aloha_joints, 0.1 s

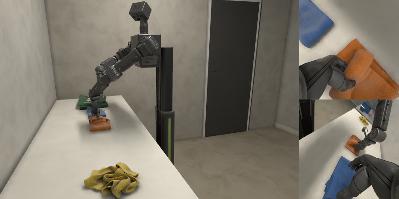R joints 39 76 -69 110 89 -52 -55, 370 -318 1002, -4 -23 -97, 17 96 -24, 70, tips 12 -2 104, 17 81 106, 3 80 105, -10 81 102, -23 80 90. L joints 54 -8 -109 43 65 -68 -25, 434 12 855, 0 77 -64, 0 64 77, 15, tips 12 -25 105, 17 -53 105, 2 -53 105, -10 -52 102, -23 -53 92. Torso joints 934. Base. Camera 478 1566 1372, -27 -93 -24, -96 28 -2
[0.948, -0.139, -1.897, 0.751, 1.140, -1.191, -0.430, 0.19, 0.012, -0.025, 0.105, 0.017, -0.053, 0.105, 0.002, -0.053, 0.105, -0.010, -0.052, 0.102, -0.023, -0.053, 0.092, 0.680, 1.329, -1.209, 1.914, 1.552, -0.901, -0.957, 0.87, 0.012, -0.002, 0.104, 0.017, 0.081, 0.106, 0.003, 0.080, 0.105, -0.010, 0.081, 0.102, -0.023, 0.080, 0.090, 0.934, 0.000, 0.000, 0.000]

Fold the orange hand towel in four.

[0.930, -0.145, -1.852, 0.737, 1.098, -1.208, -0.441, 0.30, 0.011, -0.020, 0.104, 0.017, -0.058, 0.104, 0.002, -0.057, 0.105, -0.010, -0.056, 0.102, -0.023, -0.057, 0.092, 0.679, 1.329, -1.209, 1.914, 1.552, -0.901, -0.957, 0.86, 0.012, -0.002, 0.104, 0.017, 0.081, 0.106, 0.003, 0.080, 0.105, -0.010, 0.081, 0.102, -0.023, 0.082, 0.089, 0.933, 0.000, 0.000, 0.000]
